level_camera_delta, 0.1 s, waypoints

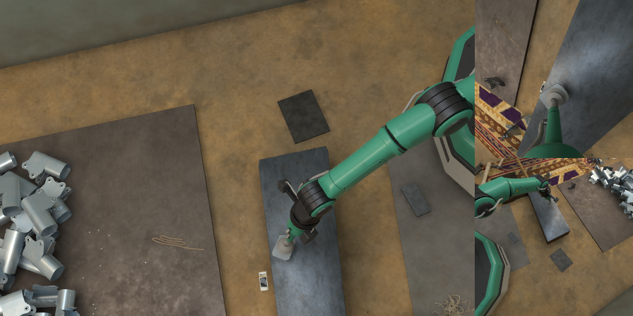R -89 1496 386, -33 93 -16, 76 36 54, 0. Camera 1598, -13 91 39, 99 14 0

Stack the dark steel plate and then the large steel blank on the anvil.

R510473539489505523500
